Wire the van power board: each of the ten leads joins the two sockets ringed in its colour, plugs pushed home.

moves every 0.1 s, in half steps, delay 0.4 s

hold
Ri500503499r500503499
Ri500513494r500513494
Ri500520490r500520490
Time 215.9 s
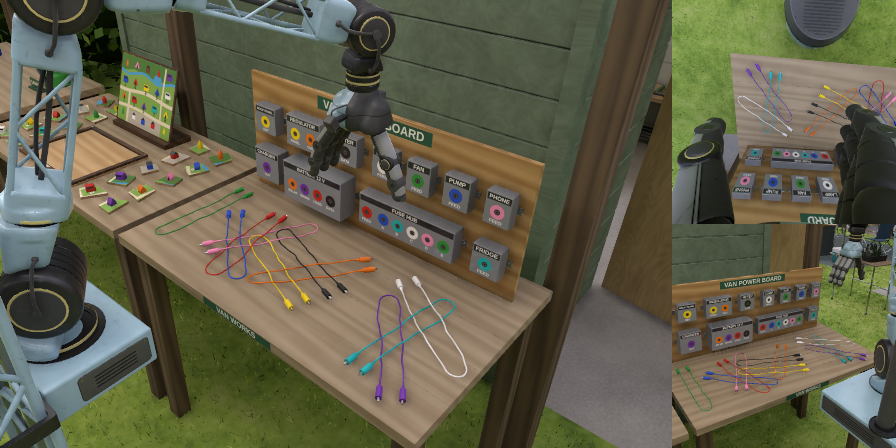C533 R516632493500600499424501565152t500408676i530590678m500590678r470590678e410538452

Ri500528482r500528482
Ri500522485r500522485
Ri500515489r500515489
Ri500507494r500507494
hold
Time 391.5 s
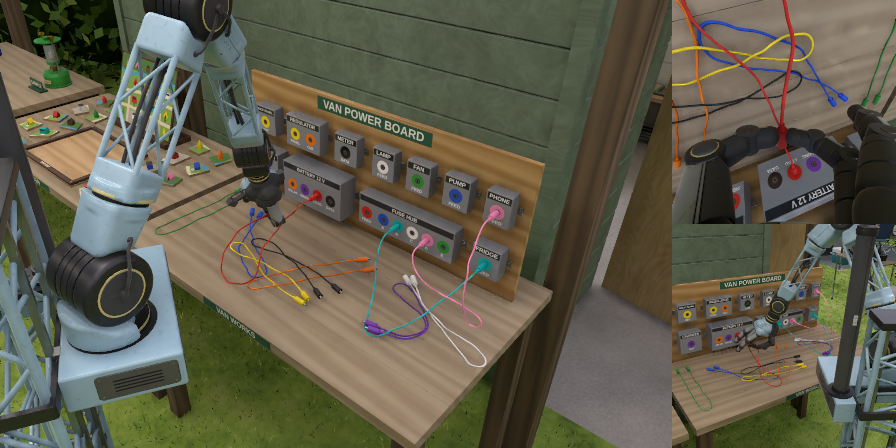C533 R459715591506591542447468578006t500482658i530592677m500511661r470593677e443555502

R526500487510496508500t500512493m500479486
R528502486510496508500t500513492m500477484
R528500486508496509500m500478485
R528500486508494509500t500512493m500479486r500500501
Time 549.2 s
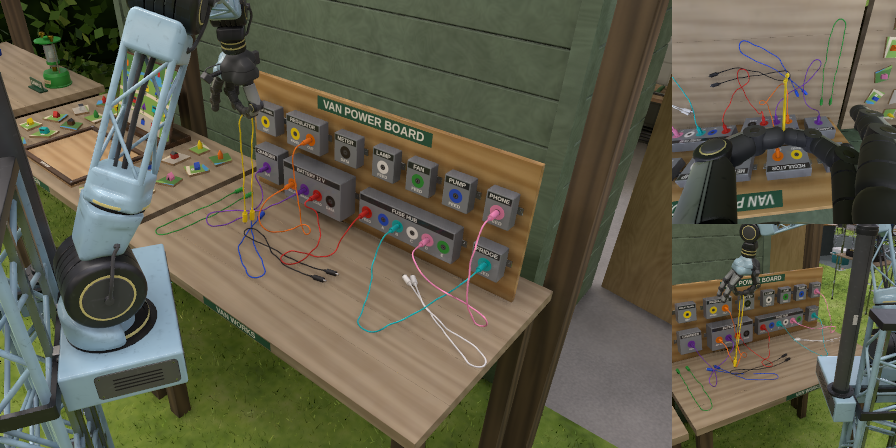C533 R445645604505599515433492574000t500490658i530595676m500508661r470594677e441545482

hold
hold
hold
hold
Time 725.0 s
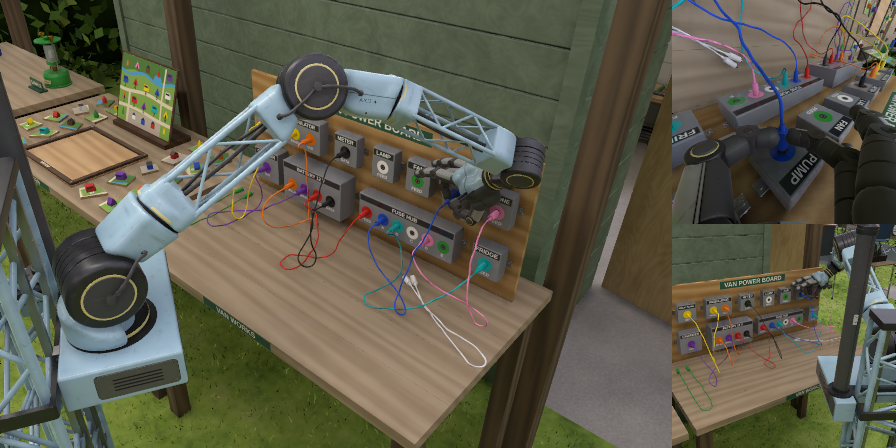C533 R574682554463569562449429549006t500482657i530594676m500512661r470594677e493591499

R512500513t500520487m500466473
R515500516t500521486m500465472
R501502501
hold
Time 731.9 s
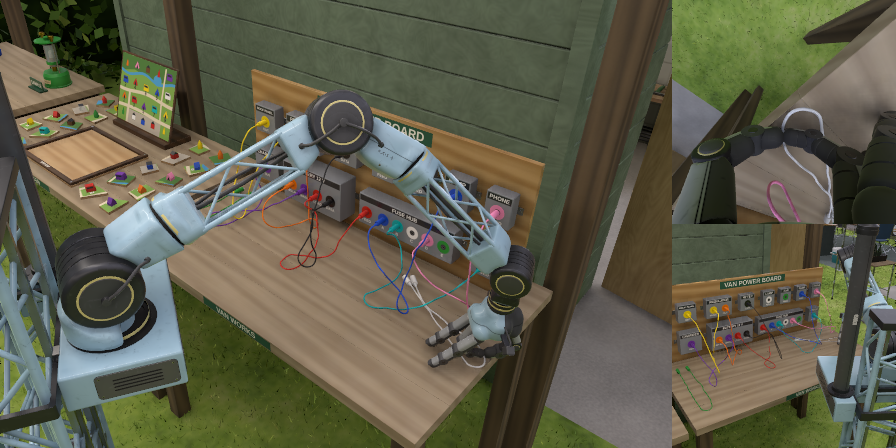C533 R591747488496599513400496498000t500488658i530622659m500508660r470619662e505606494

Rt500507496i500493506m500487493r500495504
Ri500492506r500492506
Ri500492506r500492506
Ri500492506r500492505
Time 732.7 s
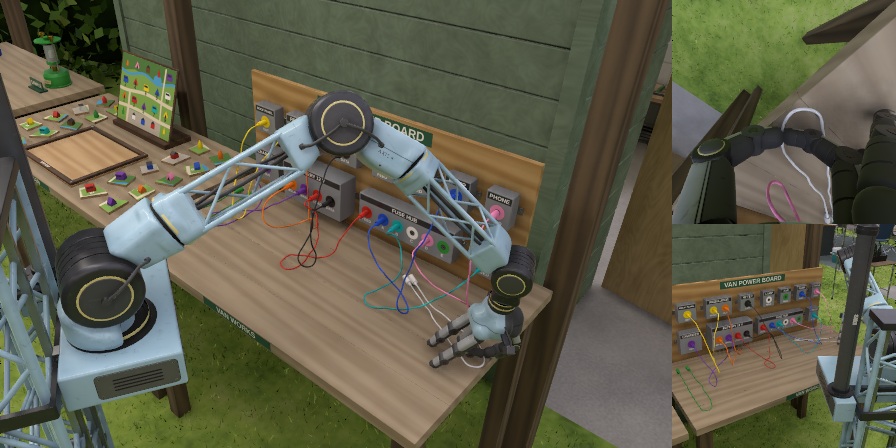C533 R591747488495599513400495498000t500488658i530617664m500507660r470613667e505606494

R500488500t500516489i500495504m500475481r500498501
R497470497t500522484m500467471
R482450484i500497502m500466471r500498501
R463436466i500498501m500466470r500497501
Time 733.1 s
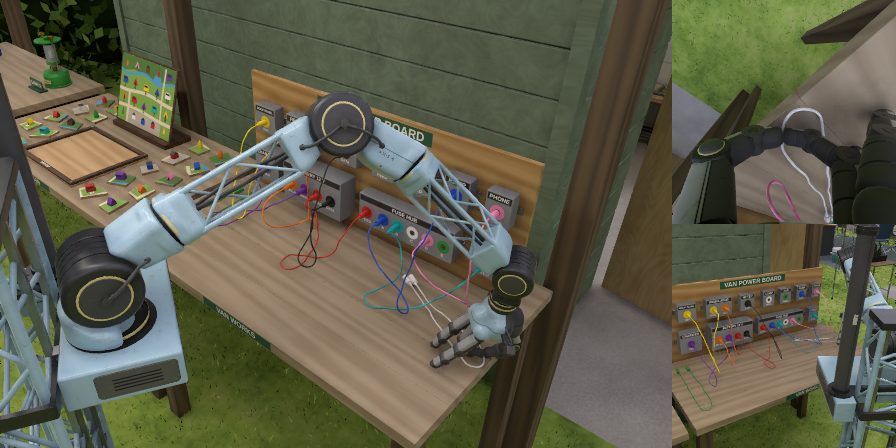C533 R591747488494599513400494498000t500488658i530616665m500507660r470605672e505607494

R443426446t500520486i500497502m500469475r500496502
R428426433t500517488i500494504m500473479r500494503e451408467
R425422433t500517489m500473480r500494503
R431418442t500519486i500498501m500470476r500496501
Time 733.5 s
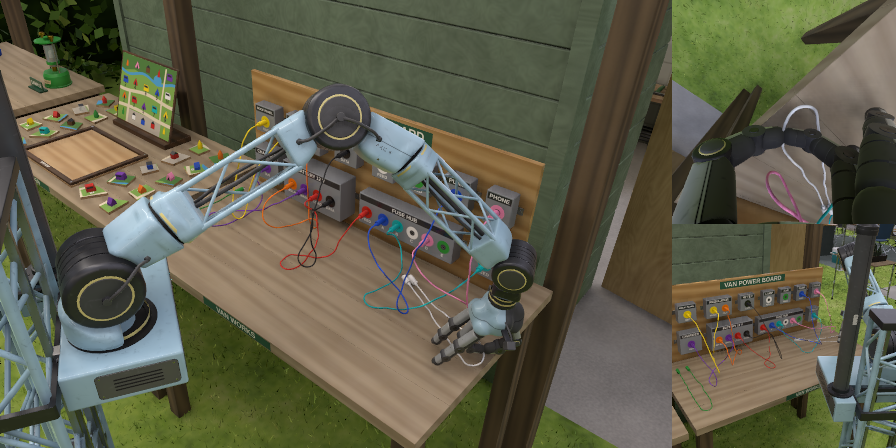C533 R589741487495599514400495498000t500489658i530610669m500507661r470602673e502601493

R437414457t500521485i500502499m500467473
R443410470498500504500t500523483m500465469
R450402484i500501499
R455394495501500504500t500523482i500500499m500464468
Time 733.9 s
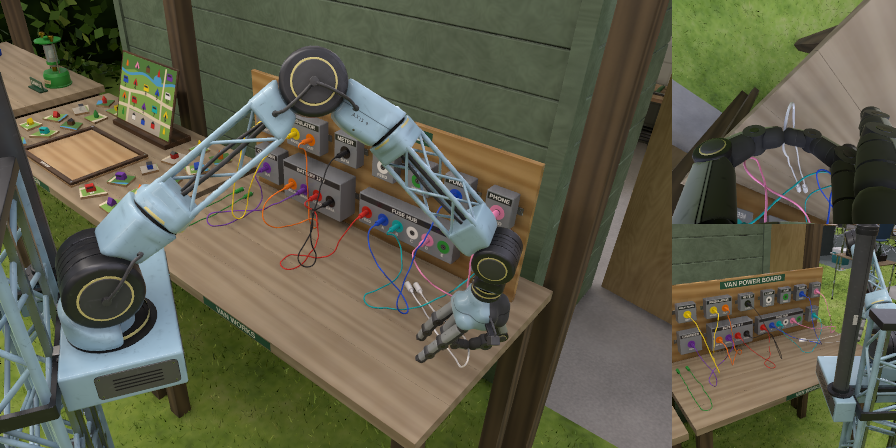C533 R576725474496599514400496498000t500489658i530605672m500507661r470596676e492583487

R455382501
R455374504500500506500i500497502
R456368511i500493504
R462366518
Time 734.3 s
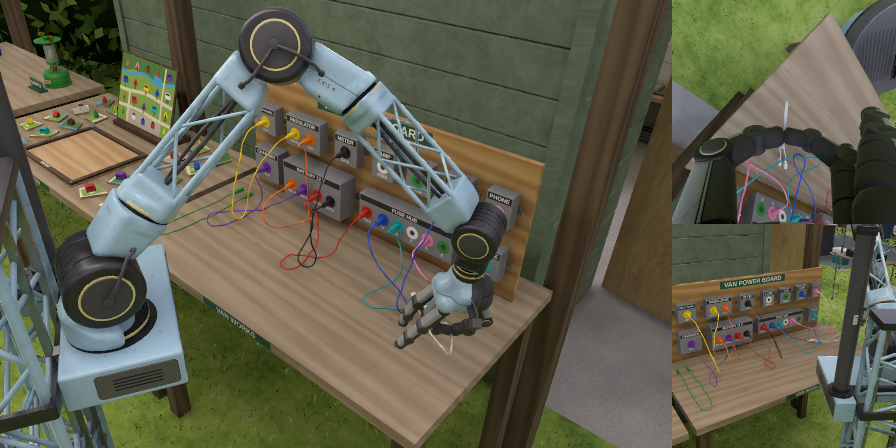C533 R563706467496599514400496498000t500490658i530606671m500507661r470594676e478567484

R471368521500498503500i500497501
R480372526500498506500i500498500
R490384531i500498501
R496400531i500496502
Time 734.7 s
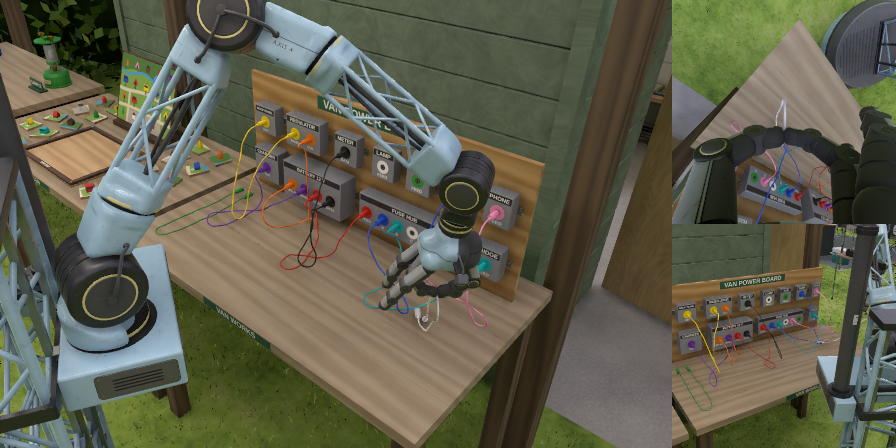C533 R554680468494599514400494498000t500490659i530603673m500507661r470594676e460553480

R497418527i500496502
R499432523
R502450517
R501466513
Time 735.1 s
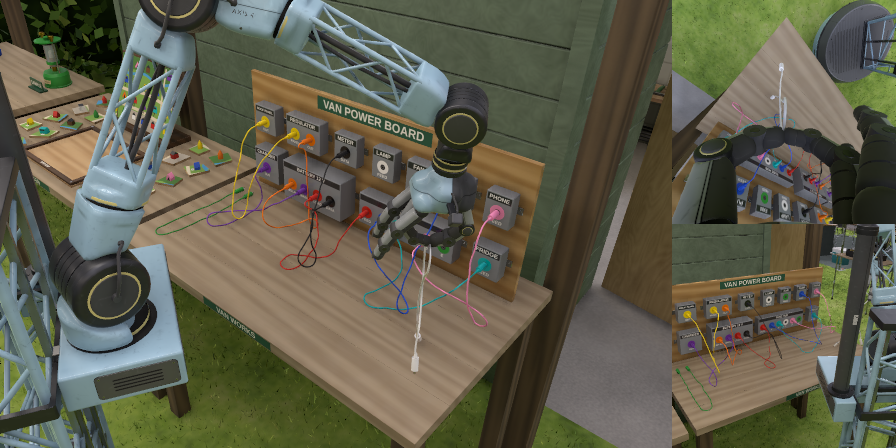C533 R549654473493599514400493497000t500490659i530598675m500507661r470594676e446545476

R500482506
R500494503
hold
hold
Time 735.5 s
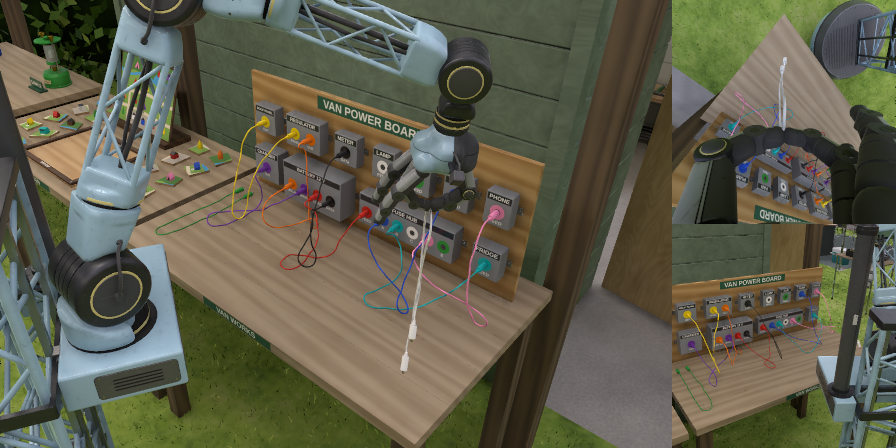C533 R548639478492599514400492498000t500490658i530595676m500507661r470594676e441543475

hold
hold
hold
hold
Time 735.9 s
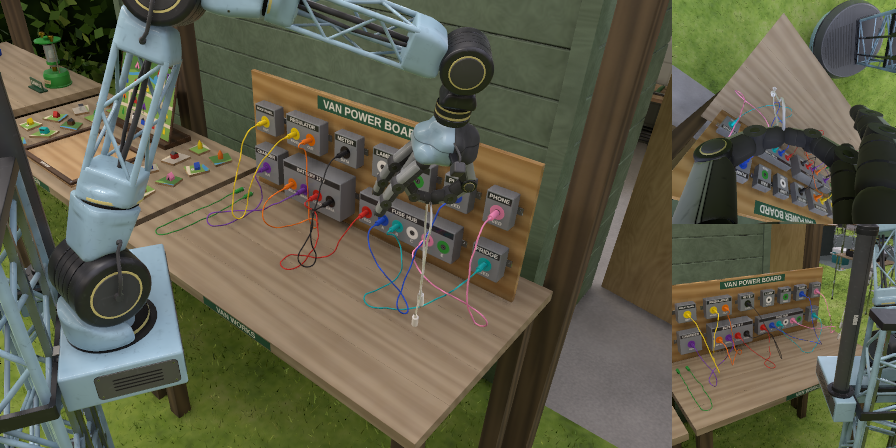C533 R548637479492599514400492498000t500490658i530595676m500507661r470594676e441543474

hold
hold
hold
hold
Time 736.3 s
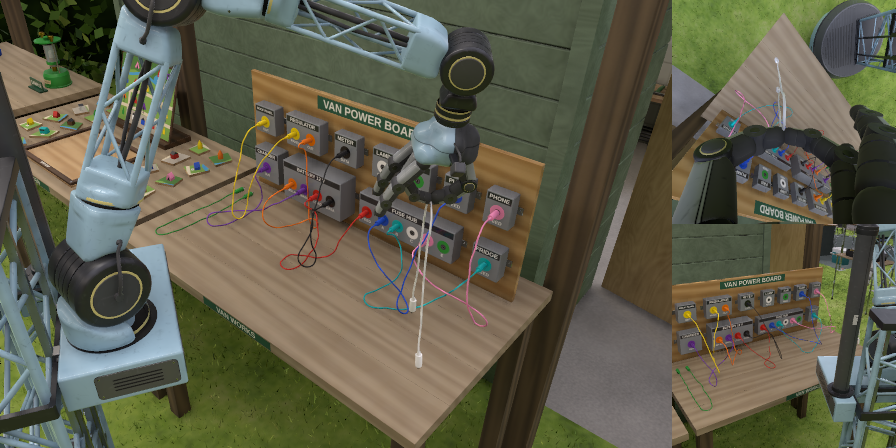C533 R548637479492599514400492498000t500490658i530595676m500507661r470594676e441543474

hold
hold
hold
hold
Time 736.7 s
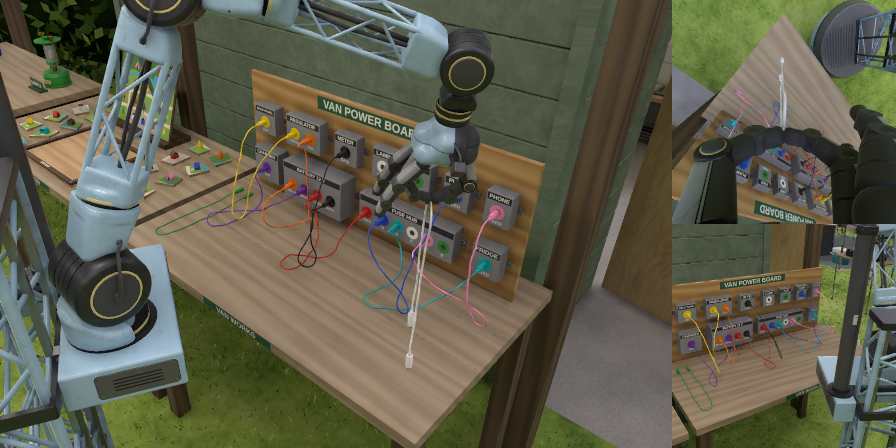C533 R548637479492599514400492498000t500490658i530595676m500507661r470594676e441543474

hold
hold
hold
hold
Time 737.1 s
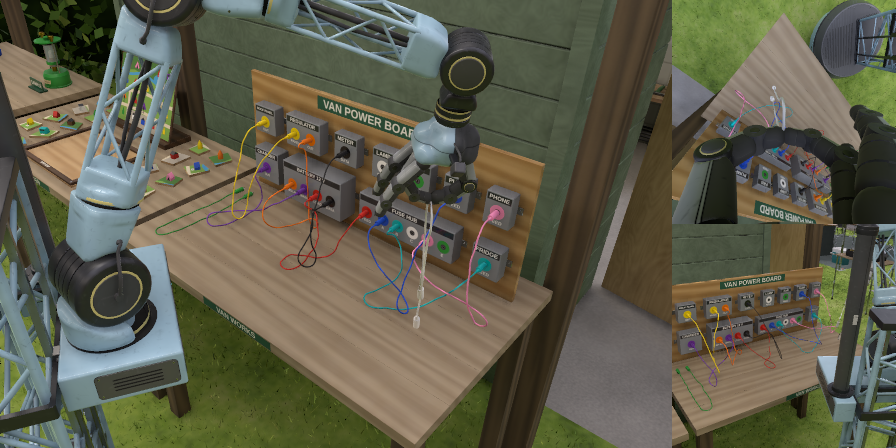C533 R548637479492599514400492498000t500490658i530595676m500507661r470594676e441543474

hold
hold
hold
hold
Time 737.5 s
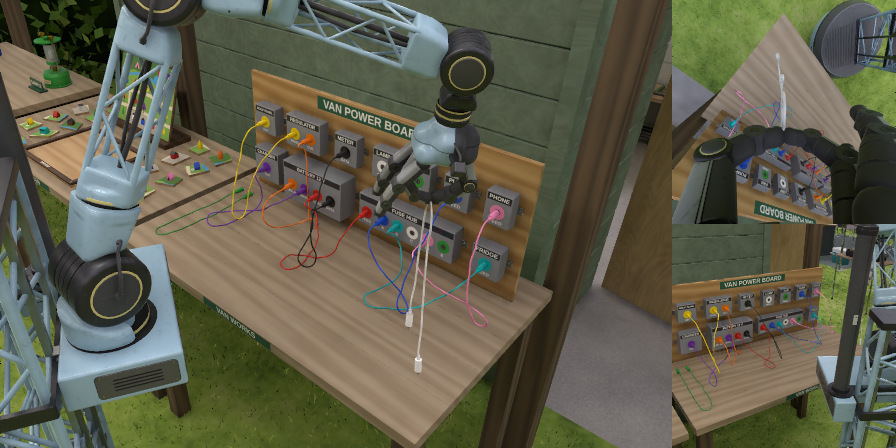C533 R548637479492599514400492498000t500490658i530595676m500507661r470594676e441543474

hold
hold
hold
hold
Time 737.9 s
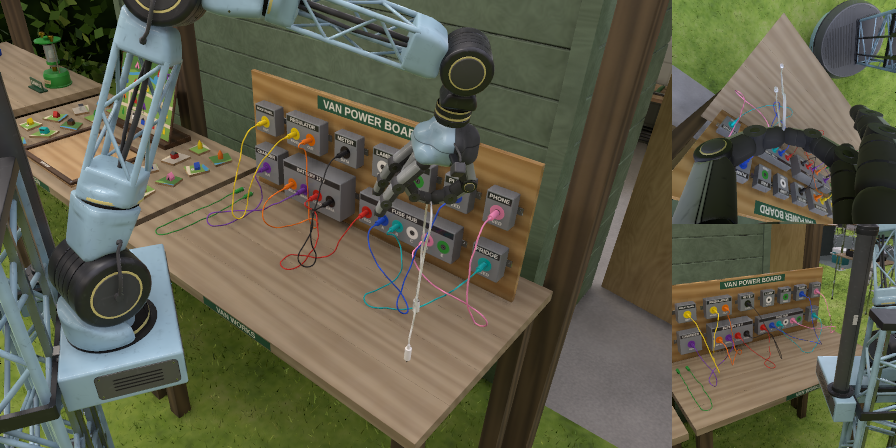C533 R548637479492599514400492498000t500490658i530595676m500507661r470594676e441543474

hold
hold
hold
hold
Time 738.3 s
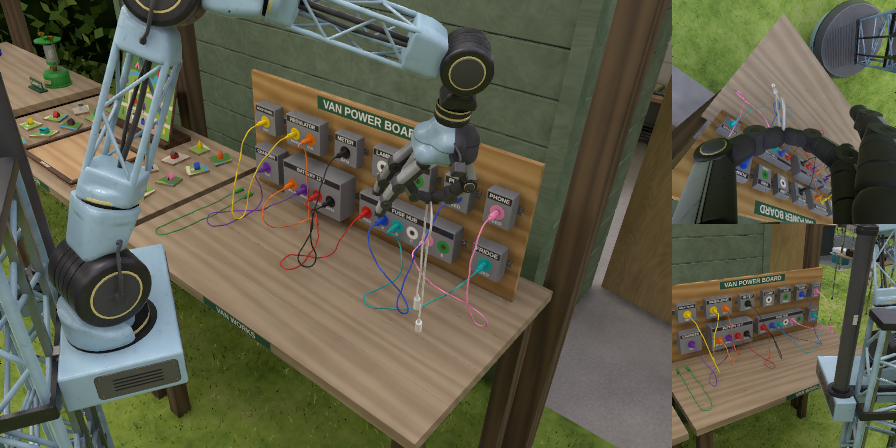C533 R548637479492599514400492498000t500490658i530595676m500507661r470594676e441543474

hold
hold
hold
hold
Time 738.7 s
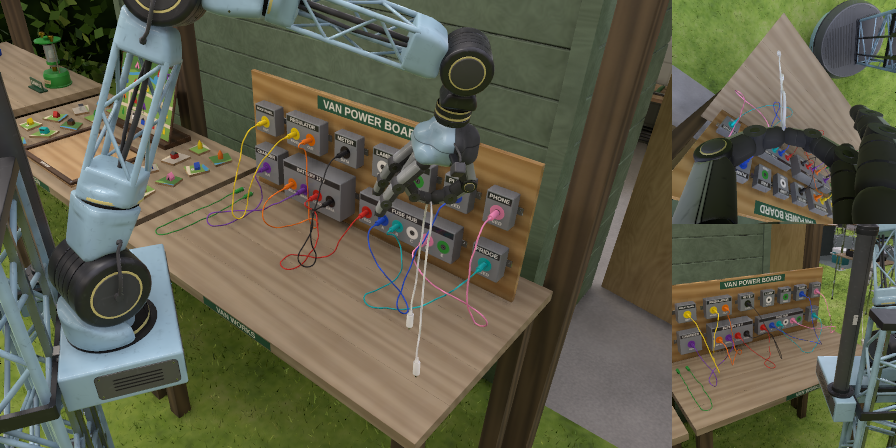C533 R548637479492599514400492498000t500490658i530595676m500507661r470594676e441543474

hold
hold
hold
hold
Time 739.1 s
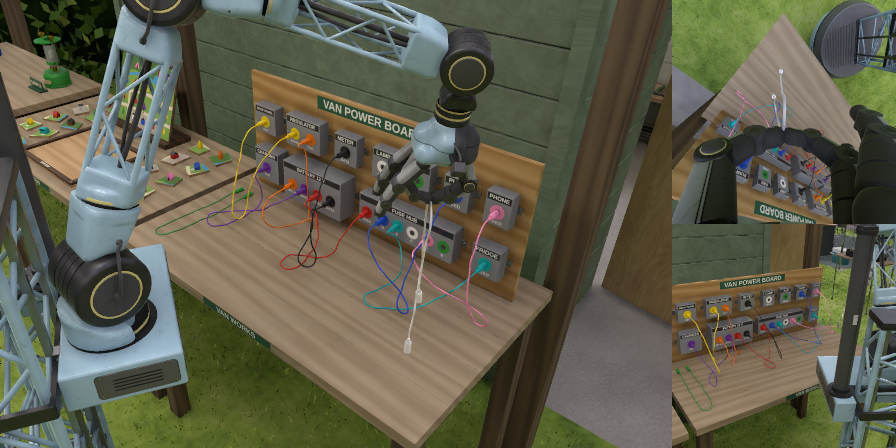C533 R548637479492599514400492498000t500490658i530595676m500507661r470594676e441543474

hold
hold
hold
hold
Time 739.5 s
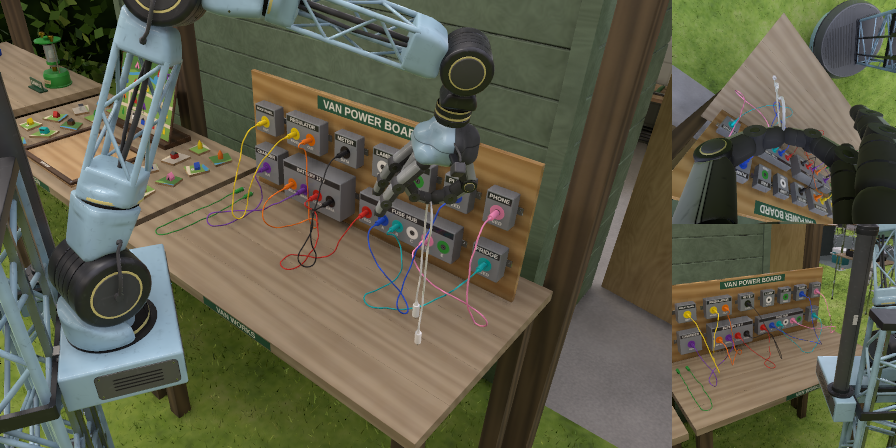C533 R548637479492599514400492498000t500490658i530595676m500507661r470594676e441543474

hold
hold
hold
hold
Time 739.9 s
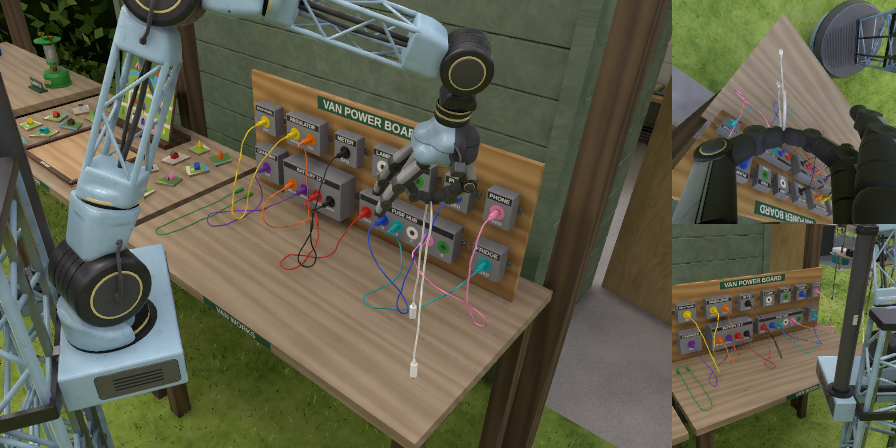C533 R548637479492599514400492498000t500490658i530595676m500507661r470594676e441543474

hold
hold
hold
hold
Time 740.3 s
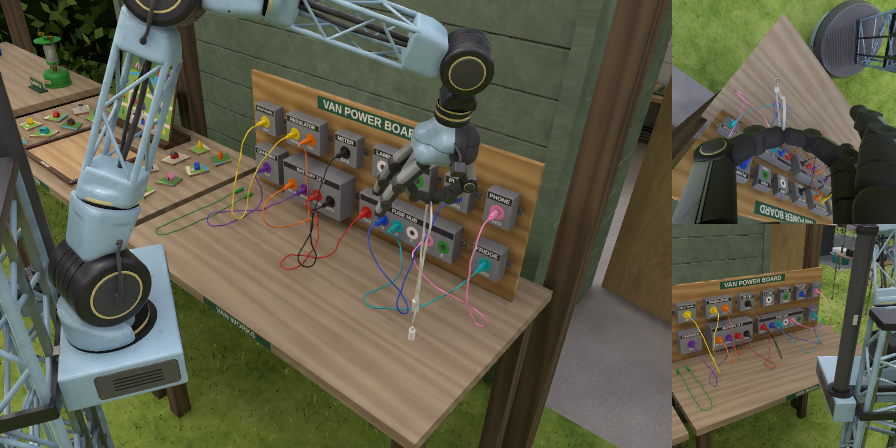C533 R548637479492599514400492498000t500490658i530595676m500507661r470594676e441543474

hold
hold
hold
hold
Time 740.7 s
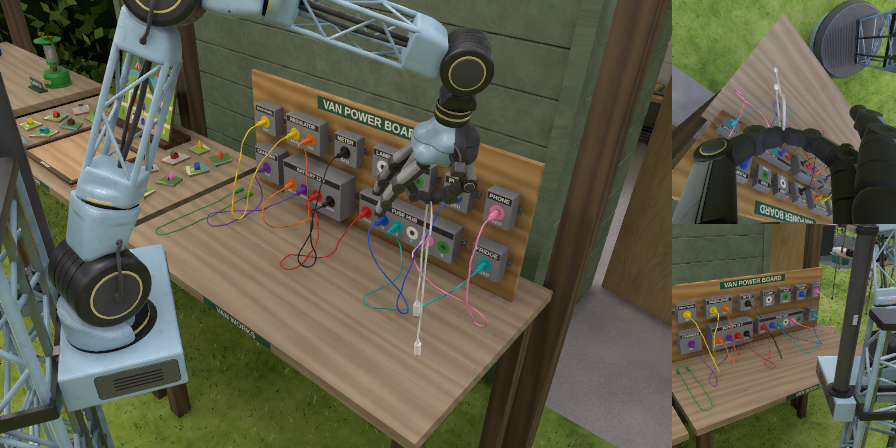C533 R548637479492599514400492498000t500490658i530595676m500507661r470594676e441543474

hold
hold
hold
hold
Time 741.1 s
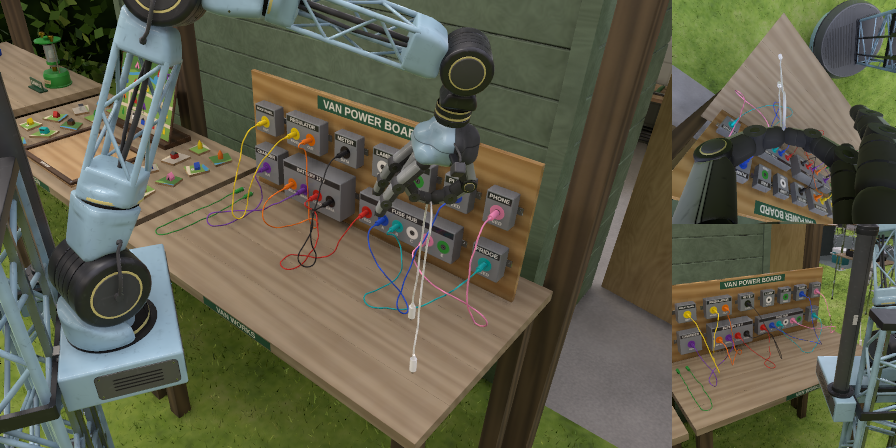C533 R548637479492599514400492498000t500490658i530595676m500507661r470594676e441543474

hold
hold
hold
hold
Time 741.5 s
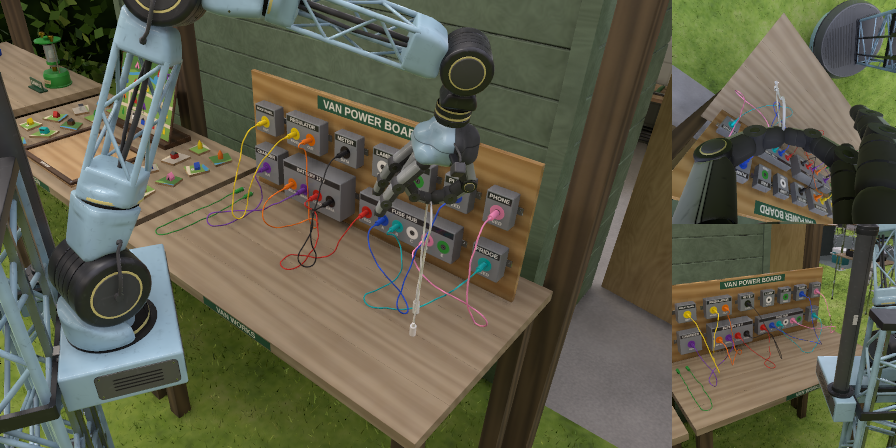C533 R548637479492599514400492498000t500490658i530595676m500507661r470594676e441543474

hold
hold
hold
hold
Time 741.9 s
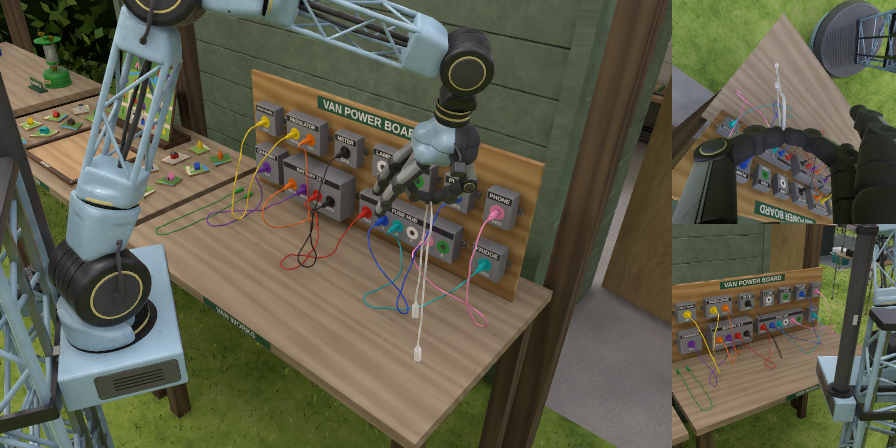C533 R548637479492599514400492498000t500490658i530595676m500507661r470594676e441543474

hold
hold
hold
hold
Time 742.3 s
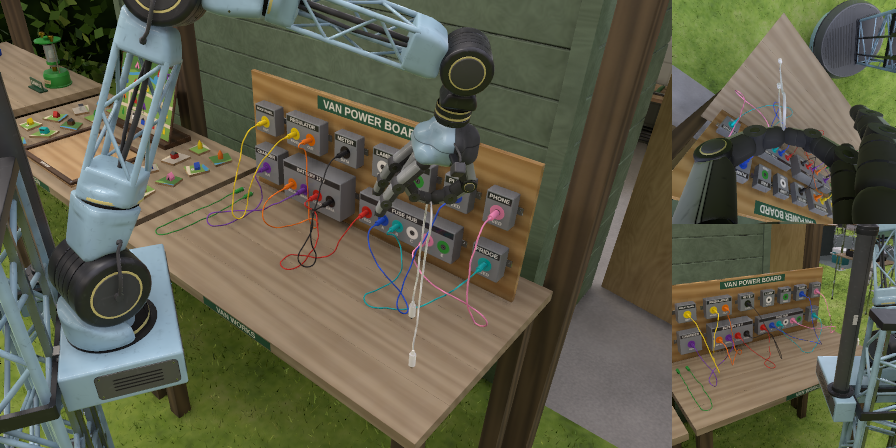C533 R548637479492599514400492498000t500490658i530595676m500507661r470594676e441543474

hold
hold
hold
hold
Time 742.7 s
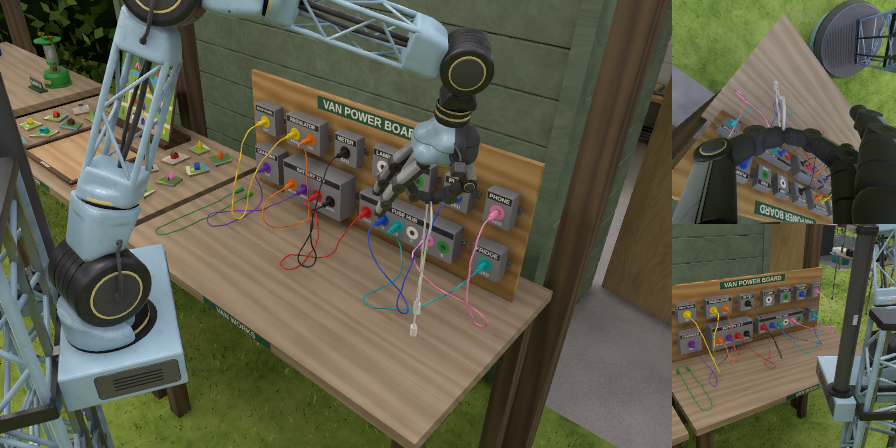C533 R548637479492599514400492498000t500490658i530595676m500507661r470594676e441543474

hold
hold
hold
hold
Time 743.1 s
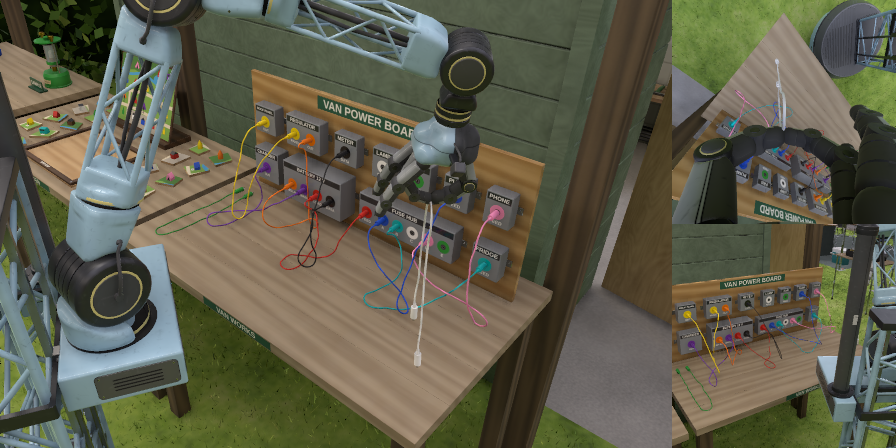C533 R548637479492599514400492498000t500490658i530595676m500507661r470594676e441543474

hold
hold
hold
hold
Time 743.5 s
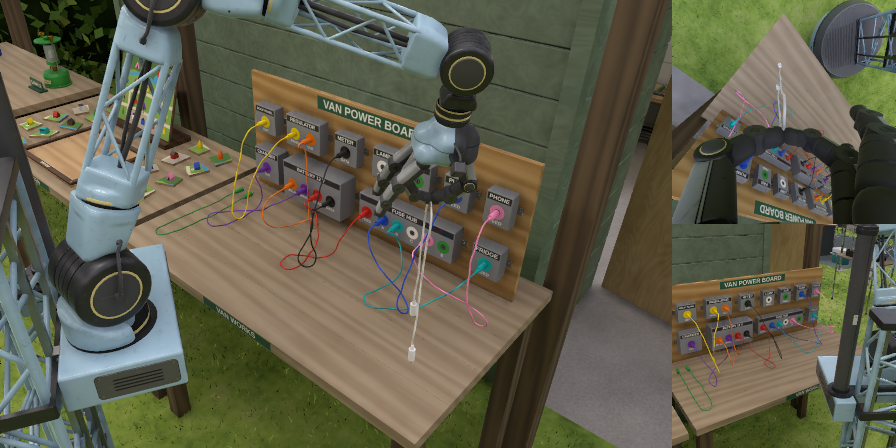C533 R548637479492599514400492498000t500490658i530595676m500507661r470594676e441543474

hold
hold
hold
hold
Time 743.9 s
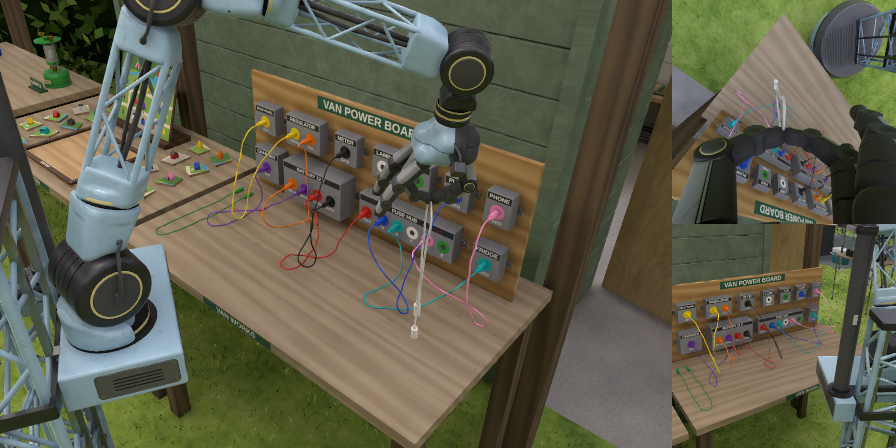C533 R548637479492599514400492498000t500490658i530595676m500507661r470594676e441543474

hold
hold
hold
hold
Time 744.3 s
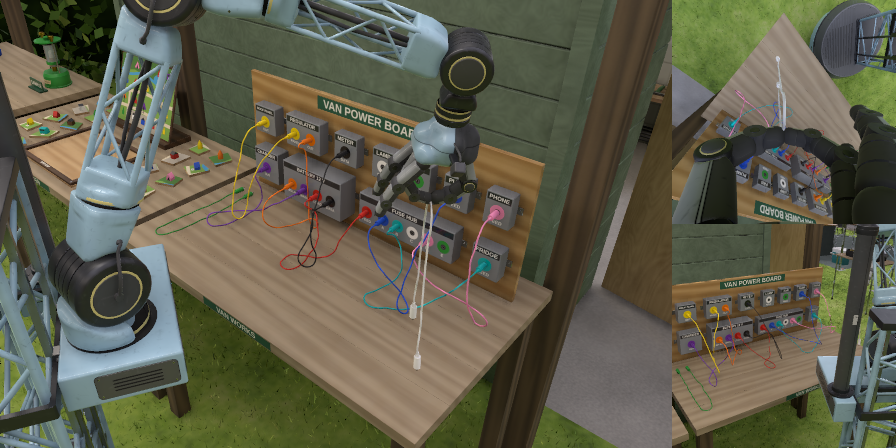C533 R548637479492599514400492498000t500490658i530595676m500507661r470594676e441543474

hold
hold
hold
Re502504520
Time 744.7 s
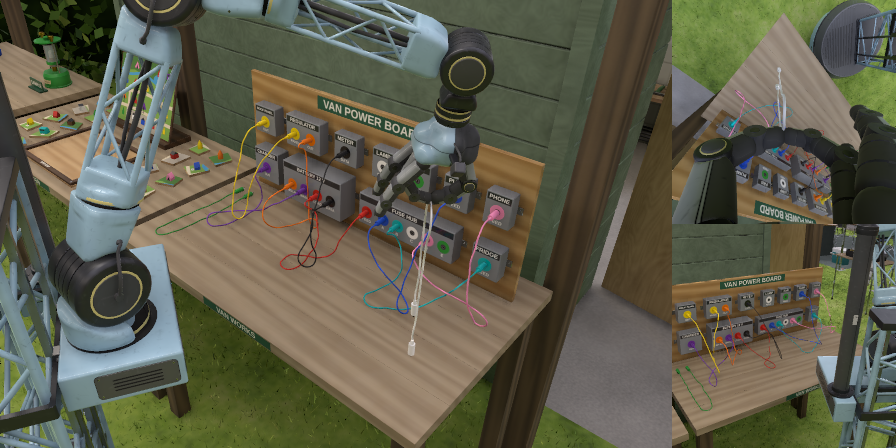C533 R548637479492599514400492498000t500490658i530595676m500507661r470594676e441543474

Re501508531
Re501510534
Re503510533
Re503510533
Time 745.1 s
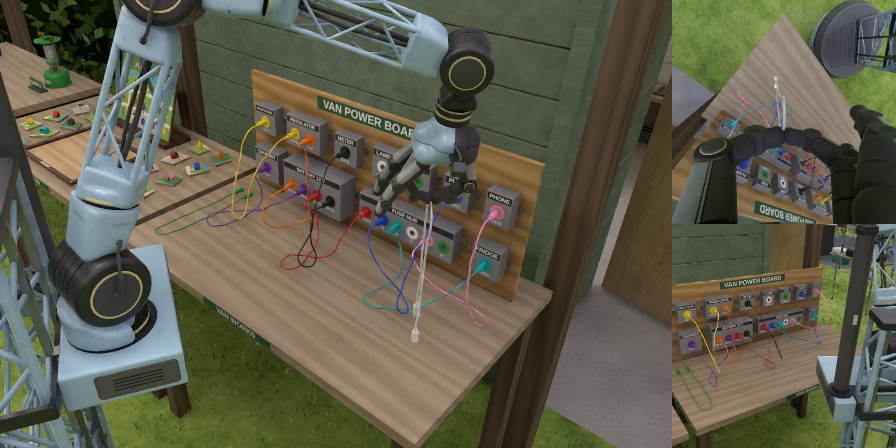C533 R548637479492599514400492498000t500490658i530595676m500507661r470594676e441543474

Re504512534
Re504514537
Re504516537
Re505516538
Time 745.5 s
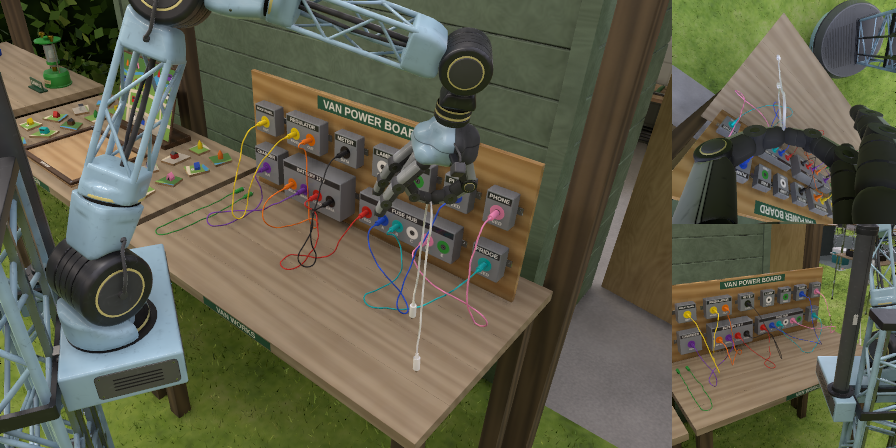C533 R548637479492599514400492497000t500490658i530595676m500507661r470594676e441545481

R501500499e507518540
Re508520541
Re508522541
Re508524541
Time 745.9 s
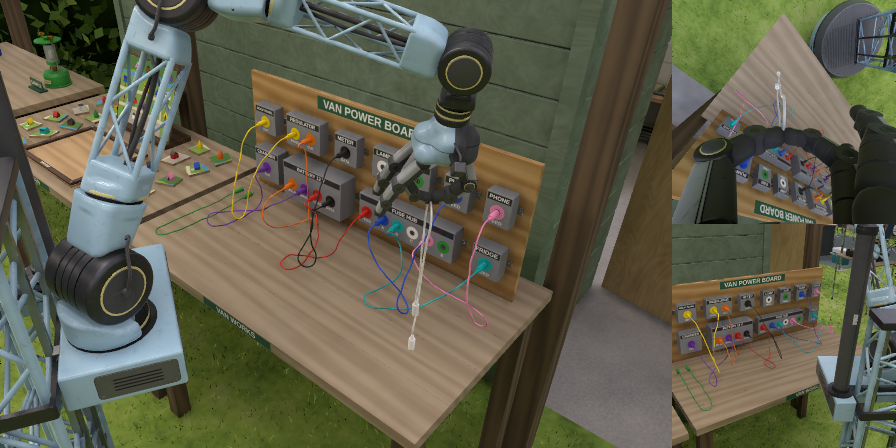C533 R548637479492599514400492497000t500490658i530595676m500507661r470594676e442548489

Re508524541
Re509526543
Re512528543
Re512532543
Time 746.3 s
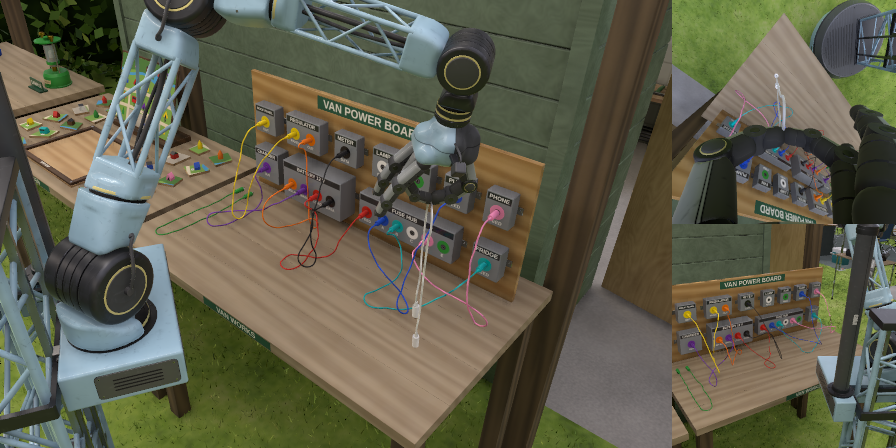C533 R549637479492599514400492498000t500490658i530595676m500507661r470594676e443552497

Re514534542
R496500504e507526537
R485500513e489510524
R469498525500502500500e467496517
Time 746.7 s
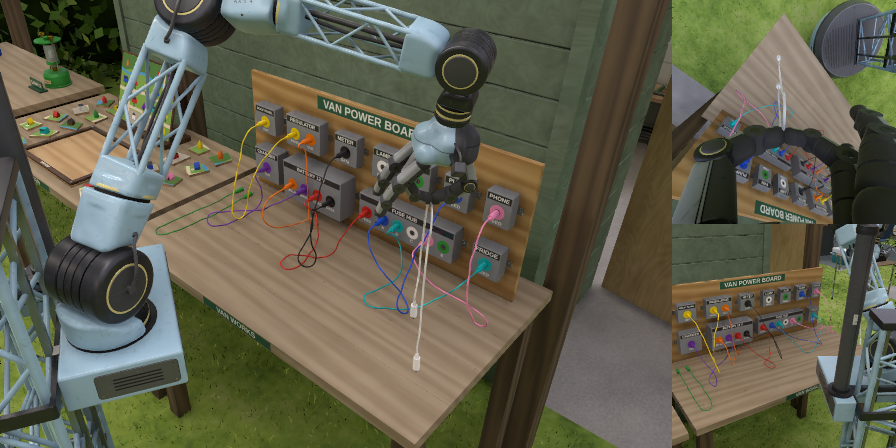C533 R548637479492599514400492497000t500490658i530595676m500507661r470594676e445557506

R451498539500504500500e445490517
R438498554501506501500t500521485i500498501m500467473r500499501e428486519
R429500562501512501500t500518487i500495502m500471477r500494503e421490526
R428500563500516503500t500515490i500494502m500475482r500492503e421510547
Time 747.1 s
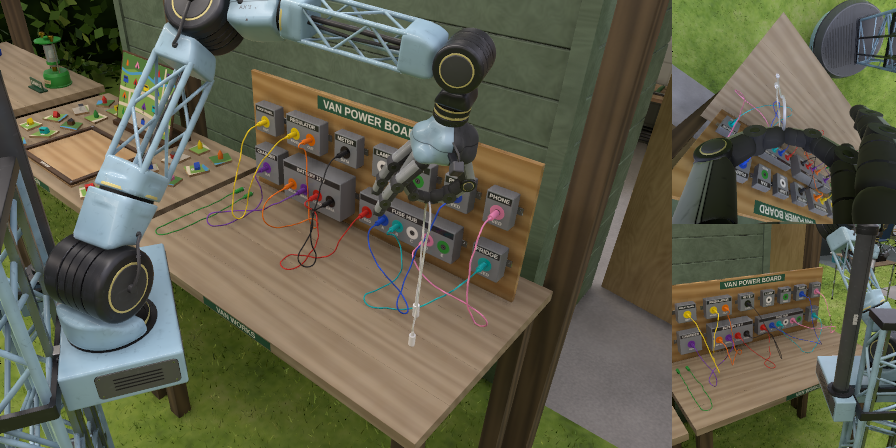C533 R547637480491599514400492497000t500490658i530595676m500507661r470594676e446562514

R425498566500518503500t500516488i500497501m500473480r500497501e420520554
R423500570500522503500t500518487i500501499m500470477r500502499
R419498568500524503500t500520485i500503499m500468473r500505498
R417498570501526504500t500522483i500504498m500465470
